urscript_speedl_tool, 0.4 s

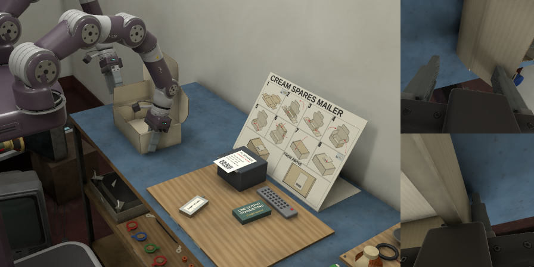R -168 890 1440, -27 94 -22, 50 -6 -87, 16. L -317 785 1687, 25 87 -42, 45 -49 -74, 80. Base. Camera 1673, 0 50 86, 100 -1 0

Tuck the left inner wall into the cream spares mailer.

speedl(in_tool([0.000, 0.000, 0.000, 0.00, 0.00, 0.00]), a=5) # right
rq_move(213) # right
speedl(in_tool([0.003, 0.062, 0.141, 0.06, -0.21, -0.11]), a=5) # left
rq_move(37) # left
set_base([0.000, 0.000, 0.000])
